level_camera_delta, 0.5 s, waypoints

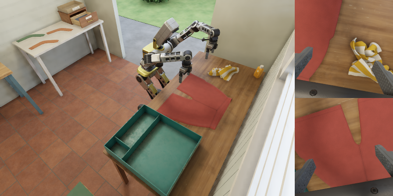R 254 923 1045, 0 100 0, 64 0 77, 110. L 524 913 1335, 0 100 0, 64 0 77, 110. Base. Camera 1180, -4 74 67, 100 5 0

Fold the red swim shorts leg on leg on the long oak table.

R499500499500500500500 L499500499500500500500 B574493400
